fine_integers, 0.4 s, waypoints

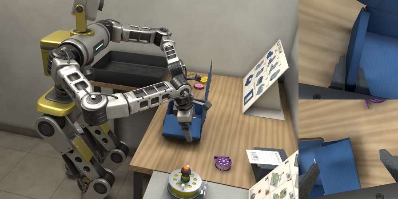R 550 -189 118, 21 34 -91, 5 -94 -34, 108. L 508 97 31, 35 2 -94, 5 -100 -1, 10. Base. Camera 625 -1218 775, -20 86 -47, 97 24 3
55032,-18886,11776,-27722,-93,-3129,10793,50772,9704,3075,-30761,-761,-5533,953,0,0,0

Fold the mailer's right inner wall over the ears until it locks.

51554,-14416,9159,-27042,516,-1884,10793,51159,10624,1639,-30814,36,-5446,900,-2,3,2
